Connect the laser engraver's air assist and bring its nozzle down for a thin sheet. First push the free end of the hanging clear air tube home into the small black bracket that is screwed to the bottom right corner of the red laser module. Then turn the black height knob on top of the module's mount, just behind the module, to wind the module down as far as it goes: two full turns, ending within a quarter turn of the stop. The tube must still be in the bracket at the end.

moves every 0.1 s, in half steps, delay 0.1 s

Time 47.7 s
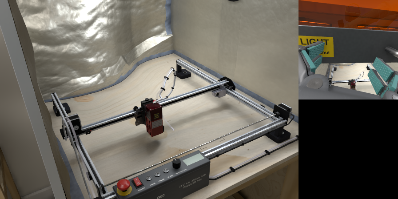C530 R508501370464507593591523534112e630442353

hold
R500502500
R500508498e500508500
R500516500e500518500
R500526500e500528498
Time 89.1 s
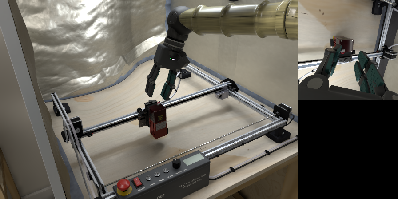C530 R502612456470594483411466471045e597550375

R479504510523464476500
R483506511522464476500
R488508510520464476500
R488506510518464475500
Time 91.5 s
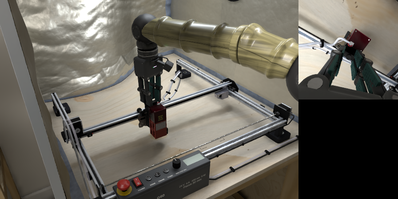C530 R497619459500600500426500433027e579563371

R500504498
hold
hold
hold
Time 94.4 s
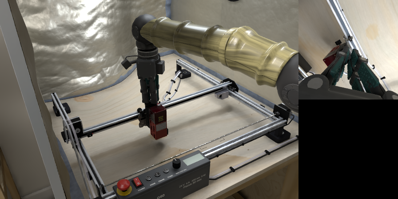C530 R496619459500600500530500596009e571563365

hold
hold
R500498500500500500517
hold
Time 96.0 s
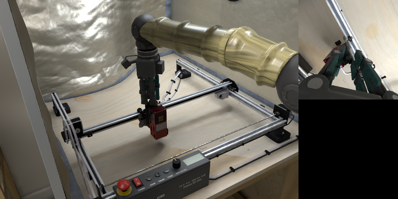C530 R496619459500600500530500595026e571563365

R500494500500464500500
R500496500500434500500e510498508
R498498500500408500500
R500500500500394500500
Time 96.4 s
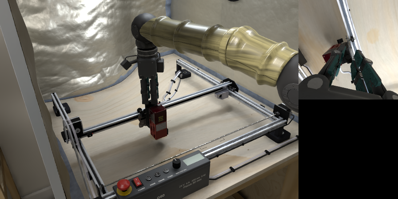C530 R496618459500600500494500600026e573563366

R500500500500392502500
R500498498500394502500
R500498498500394500500
R500500498498392500500
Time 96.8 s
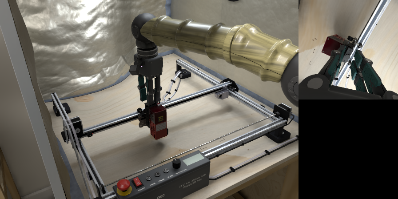C530 R496618459500600500424499565026e575562367

R500500500498392500500
R500500502500396500500
R500498500500394500500
R498498498500392500500
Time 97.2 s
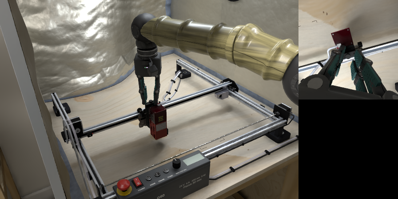C530 R496618459500600500401500490026e576563369

R498500498500394502500
R500498500500394502500
R502498500500394500500
R500500500500394500500
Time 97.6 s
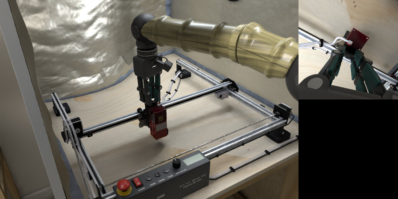C530 R496618459500600500438500421026e579563371

R498500498498392500500
R500500498500394500500
R500500500500394500500
R500498500500394500500e512510513
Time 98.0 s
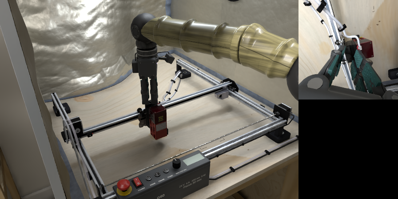C530 R496618459500600500515500401026e580564372

R500500500498394500500
R500500500498392502500
R498500500500398502500
R500502498500424500500
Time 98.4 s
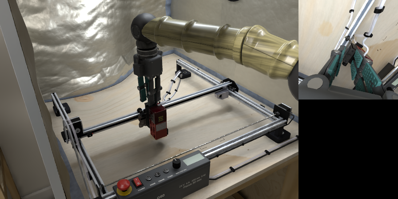C530 R496618459500600500581500442026e582566374

R500504498500452500500
R500504500500476500500
hold
hold
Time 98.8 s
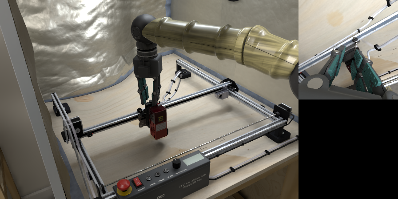C530 R496619459500600500595500470026e582566375

R498500500500500500474
hold
hold
hold
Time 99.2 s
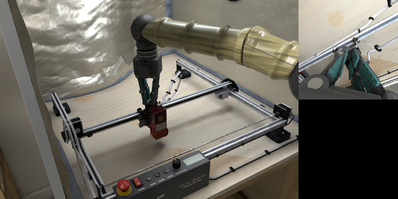C530 R496619459500600500595500470009e582566375

hold
hold
hold
R500498500500516500500
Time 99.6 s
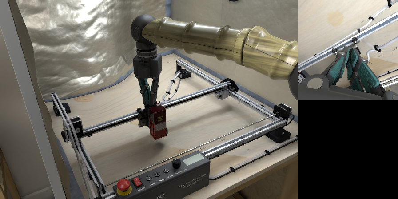C530 R496619459500600500595500470009e582566375

R500496500500536500500
R500496500500564500500
R500496498502588500500
R500496498502598500500
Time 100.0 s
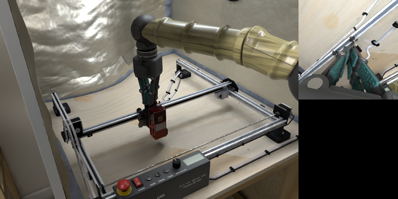C530 R496619459500600500579500439009e582565374

R500496500500600500500
R500496500500602498500
R500496498500600498500
R500496498500600498500
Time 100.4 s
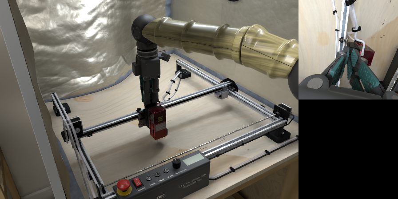C530 R496619459499600500515500401009e580564372

R500496498500600498500
R502496498500600498500
R502496498500602498500
R500496498500602498500
